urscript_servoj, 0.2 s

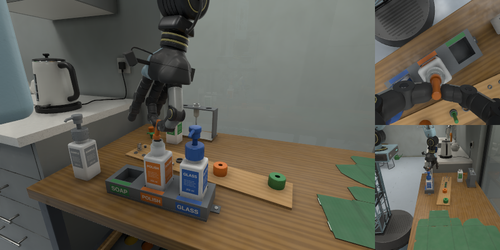R joints 2 34 -2 130 23 28 -80, 497 16 192, -16 17 -97, 59 80 4, 7, tips 0 -18 157, 30 99 175, 0 12 160, -30 95 176. Torso joints 644. Base. Camera 130 -193 339, 89 33 -32, 35 -94 0
servoj([0.0312, 0.5953, -0.0412, 2.2713, 0.4073, 0.4854, -1.3893])
rq_move(244)
set_thumb([0.000, -0.018, 0.157])
set_index([0.030, 0.099, 0.175])
set_middle([0.000, 0.012, 0.160])
set_ring([-0.030, 0.095, 0.176])
set_torso([0.644])
set_base([0.000, 0.000, 0.0000])

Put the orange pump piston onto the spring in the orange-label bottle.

servoj([0.0288, 0.5977, -0.0416, 2.2734, 0.4071, 0.4688, -1.3885])
rq_move(255)
set_thumb([0.000, -0.012, 0.155])
set_middle([0.000, 0.004, 0.155])
set_base([0.000, 0.000, 0.0001])
